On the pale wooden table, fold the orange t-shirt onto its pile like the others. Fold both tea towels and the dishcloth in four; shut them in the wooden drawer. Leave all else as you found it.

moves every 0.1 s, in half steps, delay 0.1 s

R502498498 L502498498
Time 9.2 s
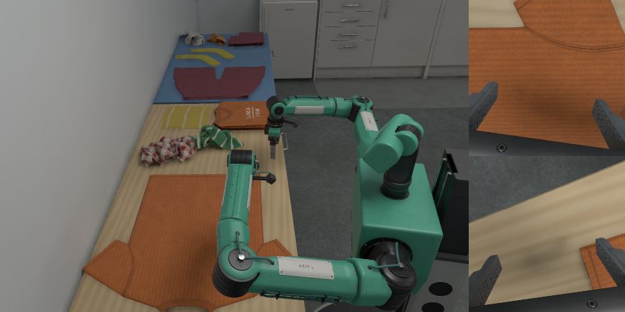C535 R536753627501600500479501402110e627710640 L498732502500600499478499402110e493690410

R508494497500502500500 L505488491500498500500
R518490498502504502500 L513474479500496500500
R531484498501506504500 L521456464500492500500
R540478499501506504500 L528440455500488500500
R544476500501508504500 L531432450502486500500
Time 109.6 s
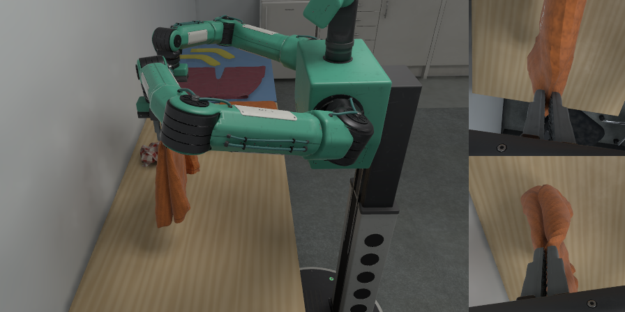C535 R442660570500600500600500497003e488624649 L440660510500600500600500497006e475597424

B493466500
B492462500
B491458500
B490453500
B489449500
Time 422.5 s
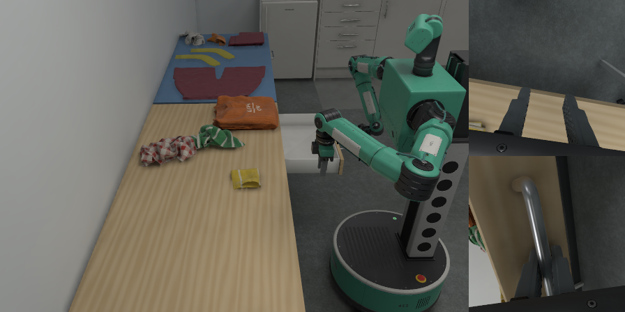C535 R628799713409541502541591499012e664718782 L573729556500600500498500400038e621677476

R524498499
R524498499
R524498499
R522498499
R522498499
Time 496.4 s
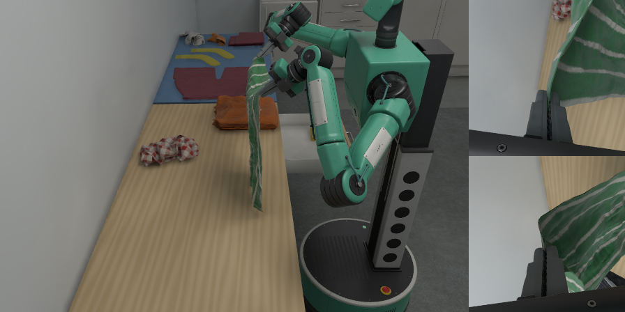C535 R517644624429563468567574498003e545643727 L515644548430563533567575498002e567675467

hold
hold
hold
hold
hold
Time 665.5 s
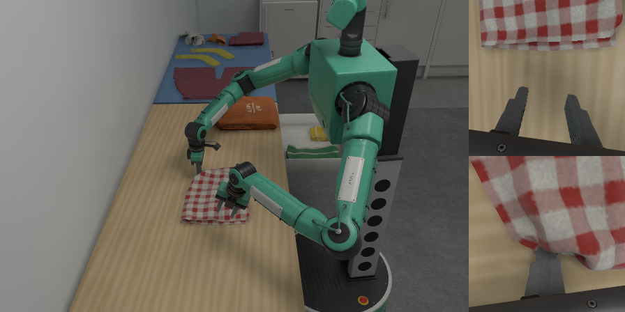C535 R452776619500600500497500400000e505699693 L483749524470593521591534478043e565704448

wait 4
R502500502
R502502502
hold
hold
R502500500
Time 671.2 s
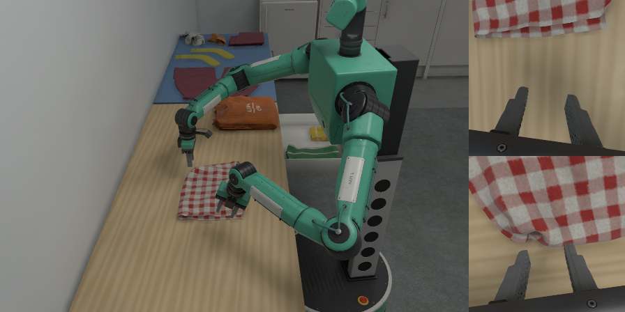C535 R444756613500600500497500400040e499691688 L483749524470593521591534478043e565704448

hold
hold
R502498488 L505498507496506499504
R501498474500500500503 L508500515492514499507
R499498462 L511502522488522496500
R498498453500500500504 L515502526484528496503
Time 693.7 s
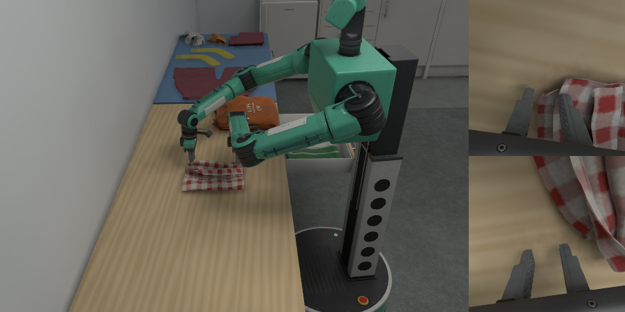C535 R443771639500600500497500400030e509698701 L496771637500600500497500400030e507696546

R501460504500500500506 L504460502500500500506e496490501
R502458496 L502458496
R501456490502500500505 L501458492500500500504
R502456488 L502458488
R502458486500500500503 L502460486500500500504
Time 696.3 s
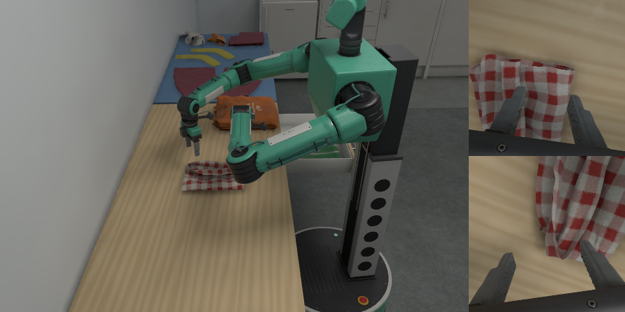C535 R447748624500600500553499415076e503689699 L500747601500600500497500400050e503684508

R517498476500468500504 L511496447
R517500476500468502500e491494489 L511496449
R519502478500468502505 L509496449500498500503
R523506477500468500500 L508496451
R525510475500470500504 L508496453
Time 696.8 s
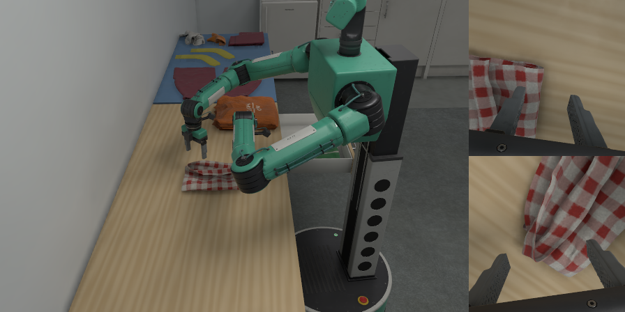C535 R451749618500600500576500435090e501688697 L502745587500600500497500400053e506682494

R527514475500470500500 L508496453
R529516476500468500504 L508496453
R530518474500468500500 L508496455
R532522474500468500505 L508498457500500500503
R534526474500468500500 L509498459
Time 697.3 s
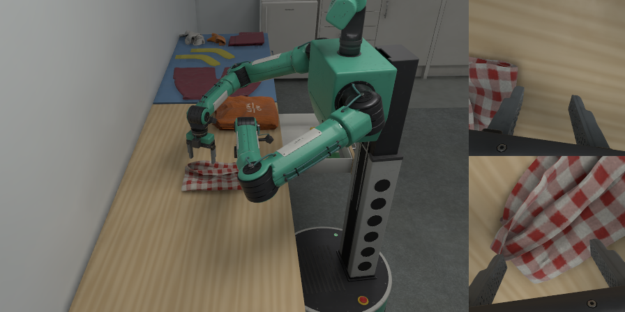C535 R458753611500600500592500461098e501690694 L504745574500600500498500400053e511680482

R536526474500468502504 L507498461
R538528475500468502500 L507498463
R538530475500470500500 L507498465
R531524480500476500500 L508498473
R522514487500484500500 L505498480
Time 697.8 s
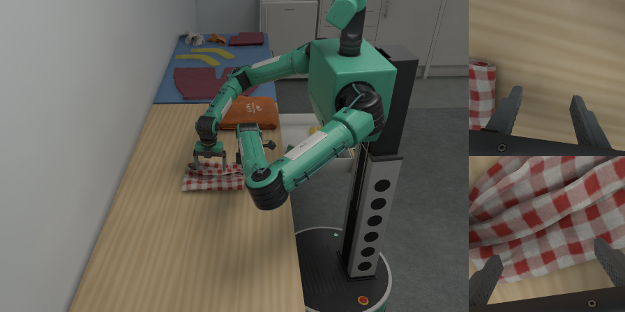C535 R467761604500600500599500489107e501694690 L505745564500600501498501400056e517679472

R511506493500492500500 L503498490
R504502499
hold
R502498500500500500500
hold
hold
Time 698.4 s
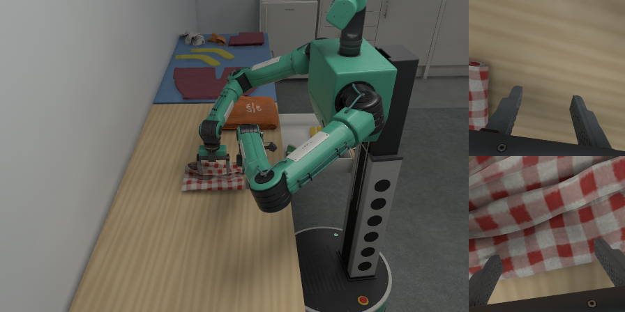C535 R470763602500600500600500497107e501695689 L506745561500600500498500400056e519678470

R502498502
L502498502
R502498502
hold
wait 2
R502506500
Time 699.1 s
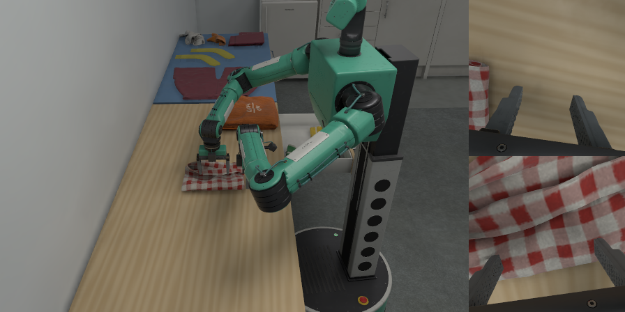C535 R470763603500600500600500497107e501695689 L505744561500600500498500400056e518678470

R502516500e499502496
R502526500
R502528502
R501532504
R501530508
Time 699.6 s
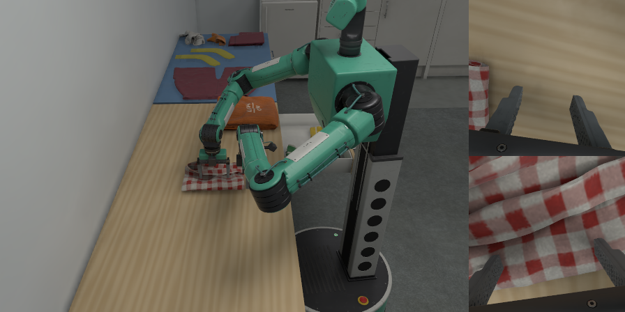C535 R470769603500600500600500497107e501697689 L505744561500600500498500400056e518678470

R502524516
R503514527
R502506533
R502500534
R502500534
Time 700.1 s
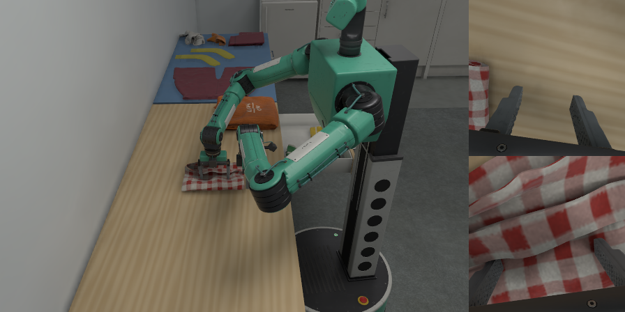C535 R470774609500600500600500497107e504698692 L505744561500600500498500400056e518678470

R502500534
R502498534
R504498535
R504498535
R501498536
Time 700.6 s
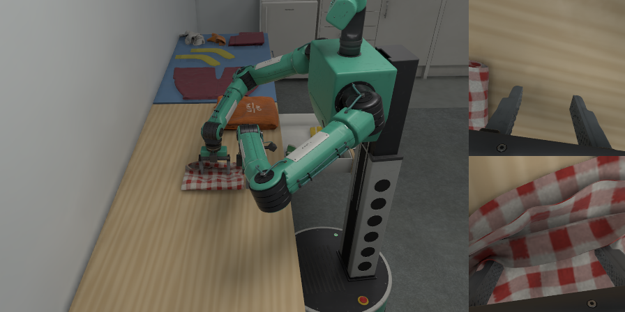C535 R470774618500600500600500497107e507697700 L505744561500600500498500400056e518678470

R502498534
R504500535e509488523
R504500533
R502498534
R501498526
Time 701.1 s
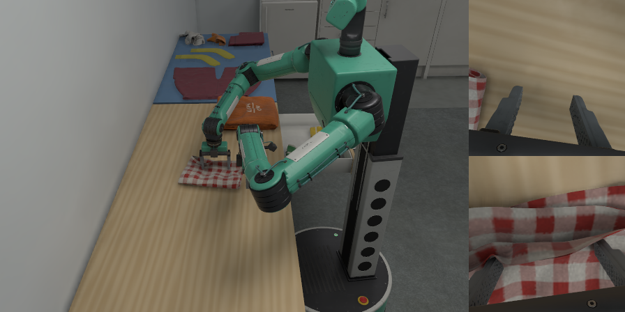C535 R471774628500600500600500497107e511694707 L505744561500600500498500400056e518678470

R502498518
R503498508
hold
hold
hold
L486504512504502501497
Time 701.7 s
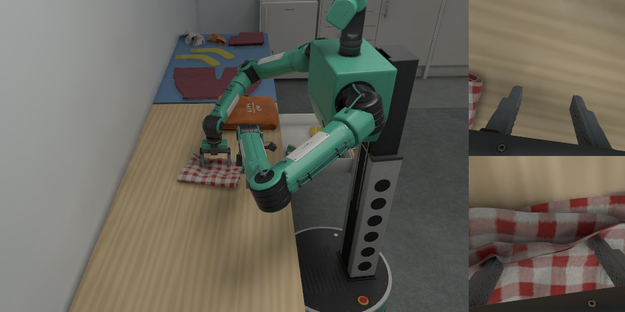C535 R471774631500600500600500497107e513693710 L505744561500600500498500400056e518678470

L469510524510502499500
L451514536514500500493
L442518545518500500486
L437520550522500499500
L437520550522500499492
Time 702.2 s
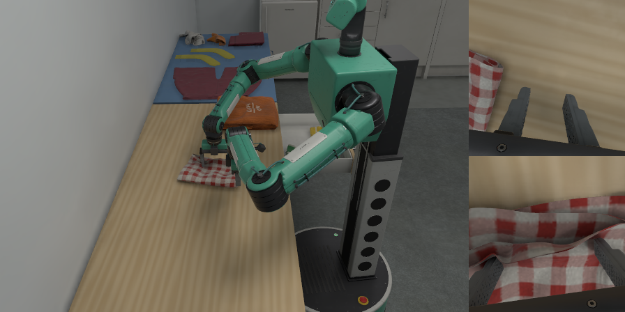C535 R471774631500600500600500497107e513693710 L494748570501599512497512401039e517681474

L439520551522500501500
L439520553524500501492
L439522553524500501500
L441522553524500501500
L441524553518500500500
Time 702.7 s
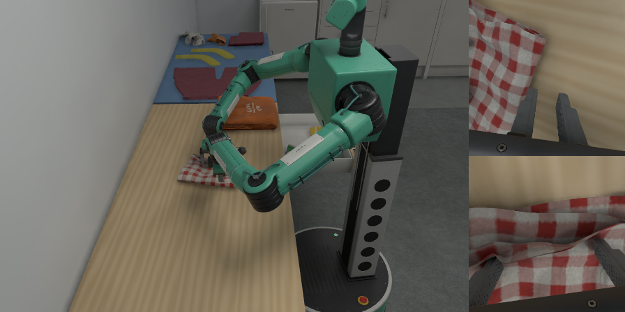C535 R471774631500600500600500497107e513693710 L477755584502595533497533406023e515689482

L443524553512500502496
L445526553510500501500
L445528553508500501500
L447528554508498501500
L447528554510498501495
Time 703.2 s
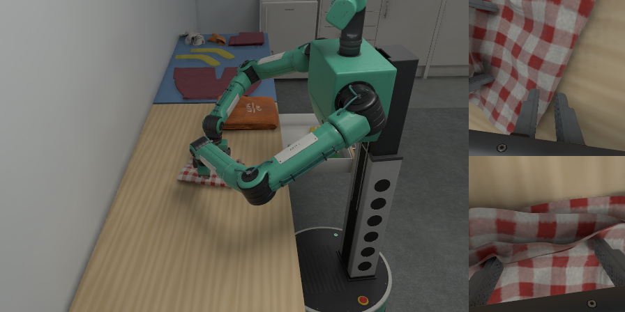C535 R471774631500600500600500497107e513693710 L461762599502591542497542409019e510695497

L451534552512500502500
L458538547512500502500
L474536533
L488534515
L498518502
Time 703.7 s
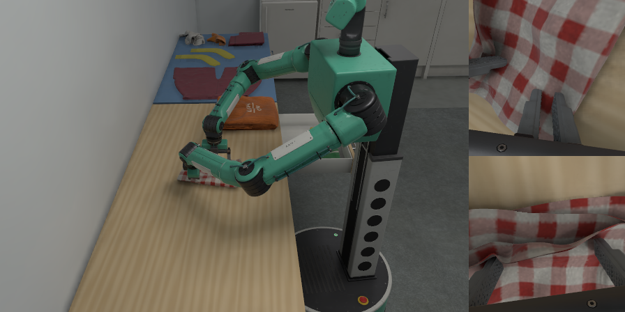C535 R471774631500600500600500497107e513693710 L450772611502587549498549413014e509701515

L502504498
hold
hold
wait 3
L502498496
hold
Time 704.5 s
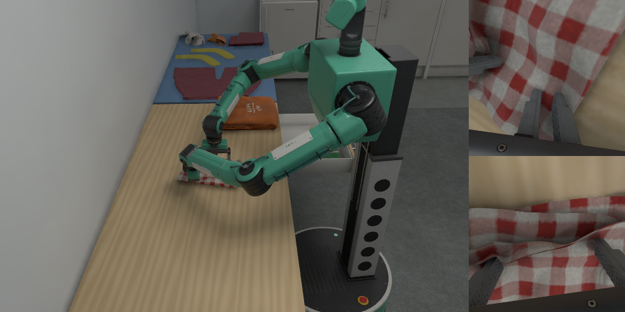C535 R471774631500600500600500497107e513693710 L450774611502587549498549413014e509702516

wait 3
L502500498
hold
L502502498
hold
L502502498
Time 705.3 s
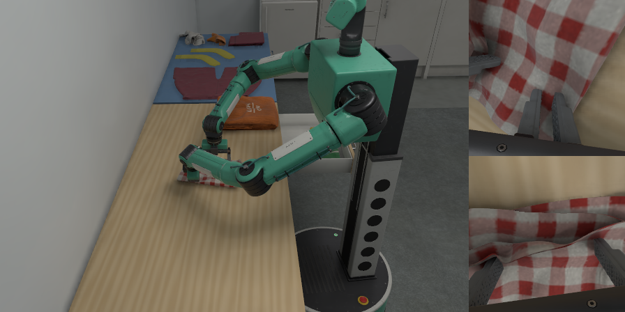C535 R471774631500600500600500497107e513693710 L450774611502587549498549413013e509703516

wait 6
R501500508
R500500518
R498498528500500502500
R500498534
R499500538 L504502499
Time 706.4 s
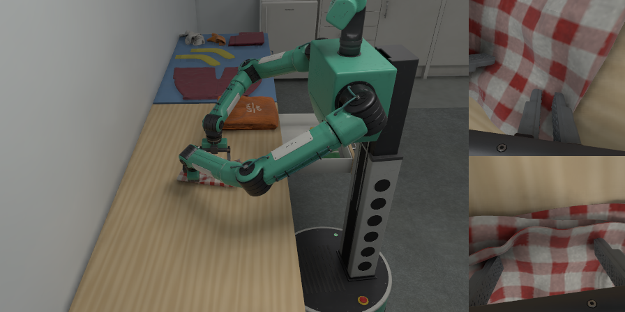C535 R470774635500600500600500497107e514693713 L450774611502587549498550413013e509703516

R499500538
R499500536 L502502498
R499500536
R501500538
R501500538
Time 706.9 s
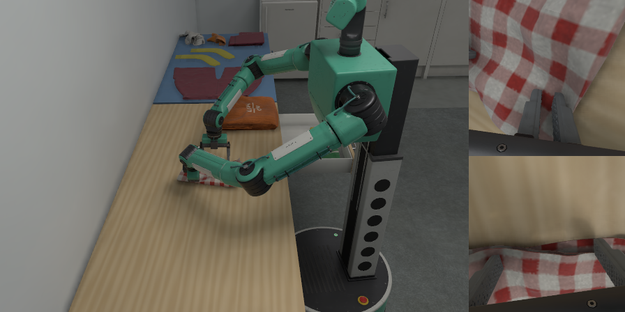C535 R470775645500600500600500497107e519690719 L450774611501587549498549413013e509703516

R501498536
R503498537
R505496537e512484518
R506494535
R502482529
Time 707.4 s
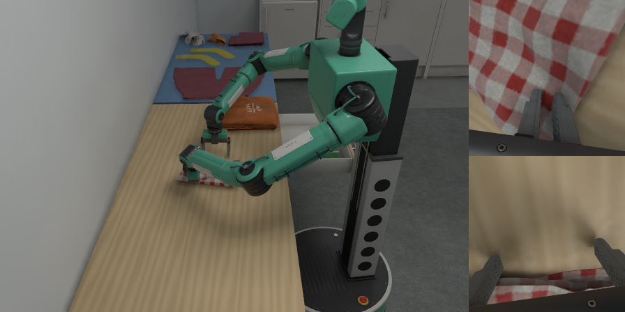C535 R470775656500600500600500497107e524687725 L450774611502587549498549413013e509703516

R504472519
R502464512
R501462506
R500460502
R498458498
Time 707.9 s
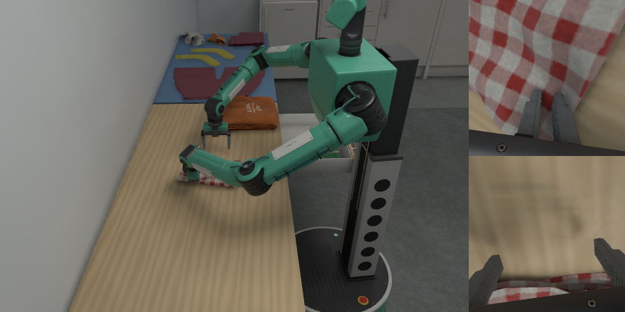C535 R471768661500600500600500497107e527683729 L450774611501587549498549413013e509703516

R497460494
R495462491
R493460489
R495462489
R497470492
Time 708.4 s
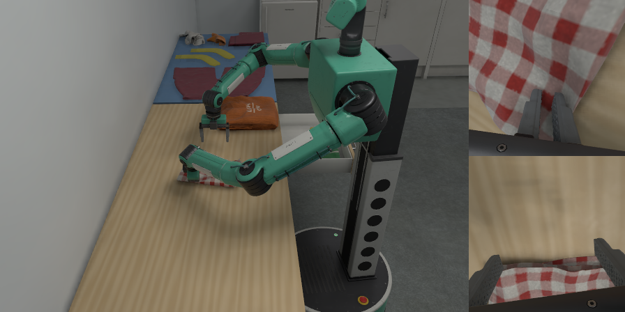C535 R469758660500600500600500497107e526680730 L450774611502587549498549413013e509703516

R497478494
hold
hold
hold
hold
hold
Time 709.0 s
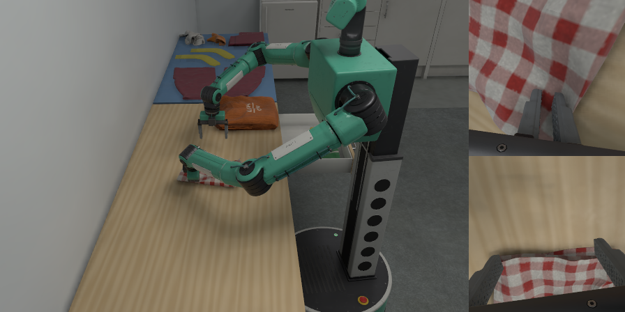C535 R468753659500600500600500497107e525678730 L450774611502587549498549413013e509703516

R502498496
hold
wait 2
R494496499500506500500 L502492496500500500503
R488496500500516500497 L505480495498500500504
R478494501500524500500 L505466491
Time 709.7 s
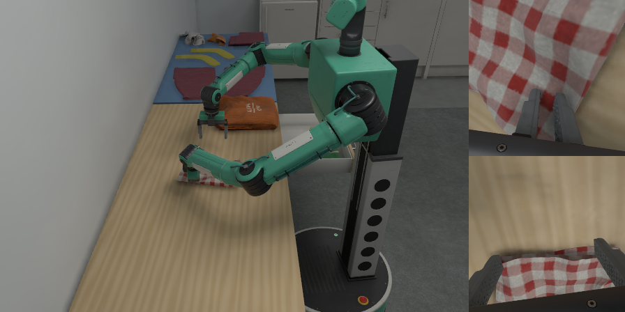C535 R467753658500600500600500494106e525679729 L450773610502587549498549413017e509702516

R472492500500528500497 L506458489496500501500
R466492498500530500500 L508458487496500501500
R464494497502532500497e476498481 L514462488494500499506
R468494498502532500500e478500481 L516472486492502499500
R470494496500532500496e482506482 L518478486492504501504
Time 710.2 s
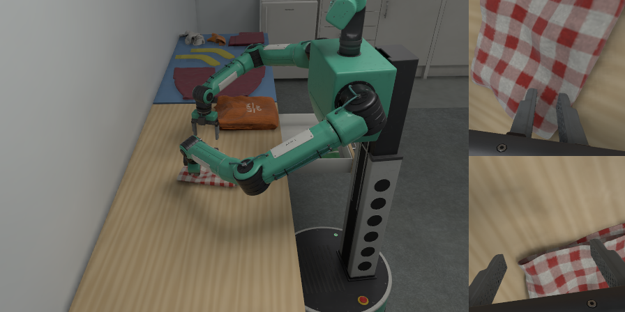C535 R458752659500600500594500467098e521679726 L452764608501589545498545411023e507697511

R473498490500530500500e480508479 L528482485490504501500
R470496486500530500496 L536482485490504501503
R466496483500532500500 L543484479490504501500
R464496481500532502497 L545484480490504501504
R467496478500532502500 L549484480488504500500
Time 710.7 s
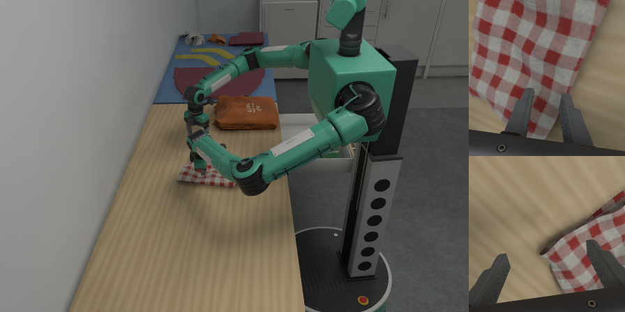C535 R449752656500600500581500441086e516680721 L460760603502593537494537407034e507693505

R469496476500530500496 L551486480488504500504
R473496474500530500500 L549490482490506501500
R478496471500532500496 L544492484490506501503
R484498470502532500500 L538494487490504501500
R488498466502530500496 L534496490490504501503
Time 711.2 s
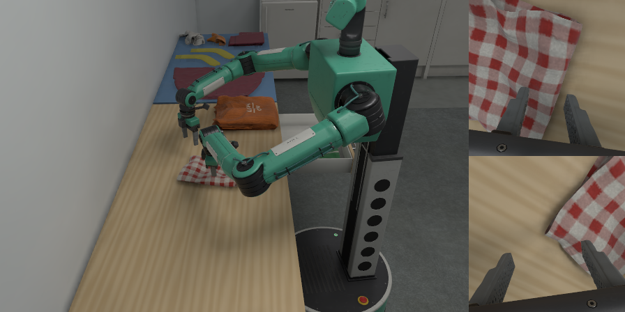C535 R441751649500600500560500420079e510683713 L472757599502596527489527404041e507689499

R491500463502530500500 L533500492490504499500
R491502461502532502496 L533502496492504501503
R492504455502530502500 L531504498492504501500
R492504451502530500497 L530504500492504501500
R492504451502532500500e476504454 L528502502492506501500
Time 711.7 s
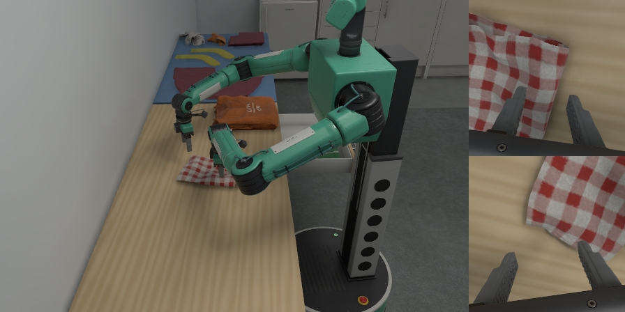C535 R438752639500600502534502406067e505686704 L480758598502598518486518403047e506688500

R492506451502532500496e480506455 L528504504492506501505
R492506455502530500500 L524506503494504501500
R494510455502530500496 L522506503494504501503
R494510455502532500500 L518506504492504501500
R496514453502532500500 L513508506492504501500
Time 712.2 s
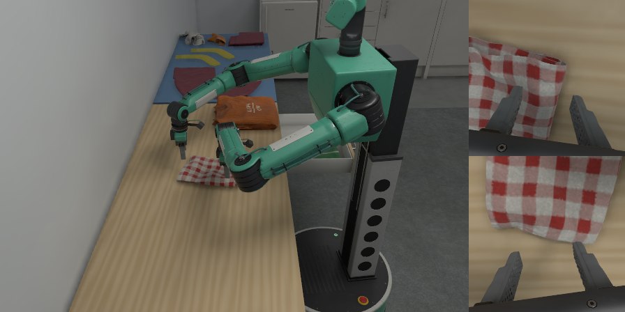C535 R435755627500600504506504400060e499688693 L486759599502599511481512402055e505687503

R499526443502530500500 L511514506494504501500
R504536438504528501500 L512518504496504501500
R508534451504524501500 L508518503
R510524471502516502497 L504512501498502500500
R507512489500508502500 L502506500
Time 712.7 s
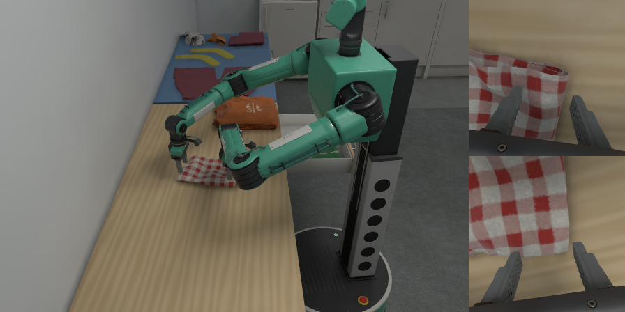C535 R435763613502600506480506402060e496693679 L488764600502600507478507403055e504688507

hold
hold
hold
L502498498
hold
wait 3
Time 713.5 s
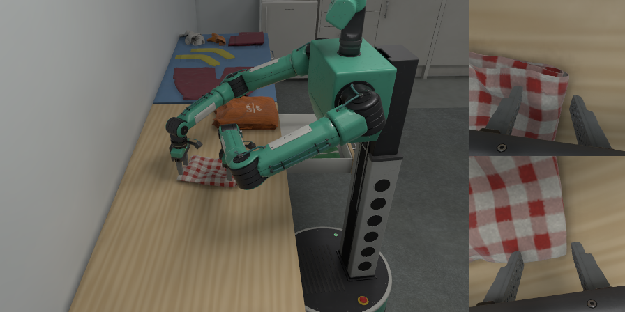C535 R436764613501600506478506403057e497695678 L489764600502600506478507403055e504689508

R502498500
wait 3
R502504500 L502504498
R502512500 L500512498
R502520498 L498520500500500502500
R500524498502500500500 L498524500
R500526498e498504484 L500526498
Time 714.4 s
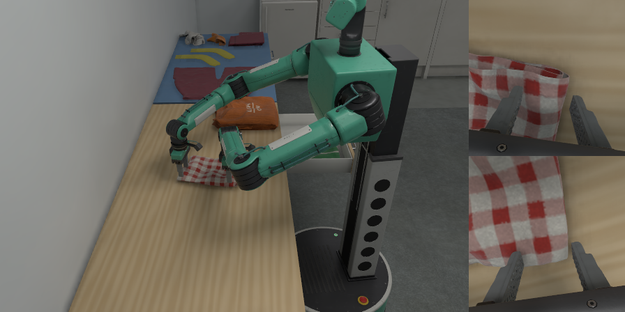C535 R436767613501600506478506403057e497696677 L488768600501600506478506403055e505690508

R500526498 L498526498
R500520500 L498520498
R502514500 L500514500
L502506500
hold
